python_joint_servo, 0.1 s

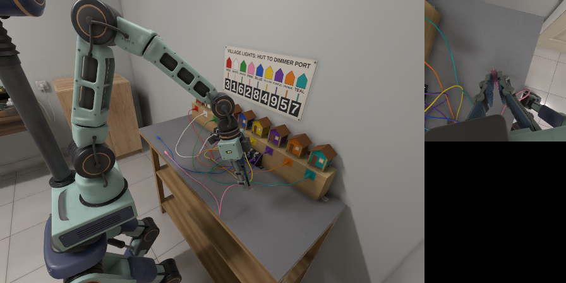R joints -7 13 -39 118 -3 33 28, 430 -265 126, 18 -30 -94, -83 -56 2, 11. Torso joints 281. Base. Camera 51 -600 598, 49 69 -53, 82 -57 2
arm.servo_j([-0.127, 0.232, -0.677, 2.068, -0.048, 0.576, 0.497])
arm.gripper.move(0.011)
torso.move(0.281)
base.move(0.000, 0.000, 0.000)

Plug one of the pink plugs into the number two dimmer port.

arm.servo_j([-0.219, 0.195, -0.645, 2.107, -0.103, 0.565, 0.541])
arm.gripper.move(0.000)
